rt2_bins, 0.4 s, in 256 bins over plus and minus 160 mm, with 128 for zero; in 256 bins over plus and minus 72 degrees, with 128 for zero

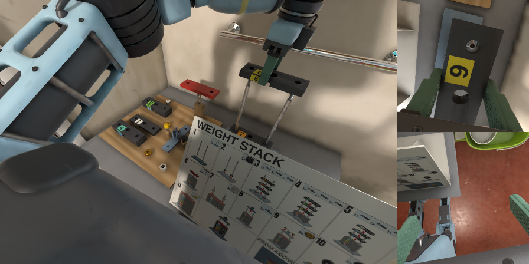R 280 -292 368, -1 0 -100, 0 -100 0, 110. L 581 44 326, 6 8 -99, 98 -18 5, 50. Base. Head 27 48. Camera 174 36 514, 60 30 -74, 45 -89 0

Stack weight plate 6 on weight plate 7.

0 128 128 128 128 128 128 0 129 127 121 128 128 128 162 128 128 128 128 128
